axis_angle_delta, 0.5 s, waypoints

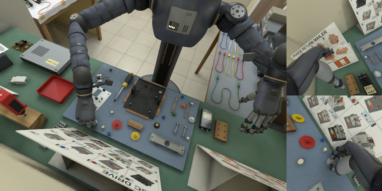R 642 -258 30, 5 3 -100, 92 39 5, 12, tips 15 32 124, 24 60 125, 6 58 125, -10 40 66, -21 39 60. L 534 295 250, 0 0 -100, -100 0 0, 96, tips 15 12 123, 21 -106 124, 4 -106 125, -13 -107 122, -28 -104 102. Camera 869 -32 708, -54 -6 -84, -26 96 10

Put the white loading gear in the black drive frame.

right position: 0.0 0.0 -0.1; gripper: 0.0; thumb: 0.1 1.2 -0.3; index: -0.1 -0.7 -0.1; middle: 0.0 -0.5 -0.2; ring: 0.0 0.0 -0.3; little: 0.1 0.0 -0.3
left position: 0.0 0.0 0.0; rotation: 0.10 0.18 0.98 0.1
